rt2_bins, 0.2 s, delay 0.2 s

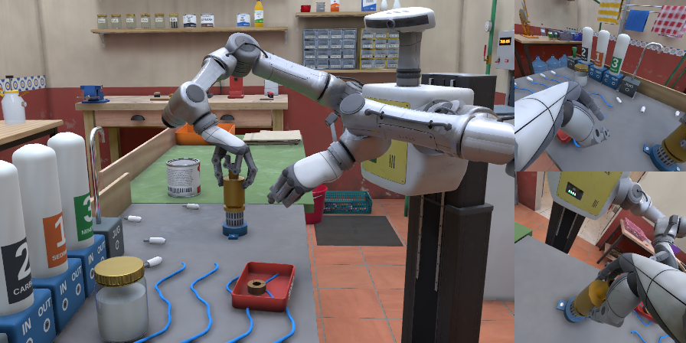R 556 -10 138, 0 -1 -100, -82 58 -1, 46, tips 13 19 134, 27 82 135, 7 82 135, -11 46 60. L 518 202 151, 31 -62 -72, -89 -45 0, 7, tips 16 -34 134, 17 -68 135, 7 -47 80, -11 -43 72. Base. Camera 900 1162 457, -32 -92 -23, -94 33 -1

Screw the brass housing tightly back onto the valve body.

0 128 128 128 128 128 44 178 128 128 128 128 128 128 128 128 128 128 128 128 128 128 128 128 128 128 238 128 128 128 128 128 128 128 128 128 128 128 128 128 128 128
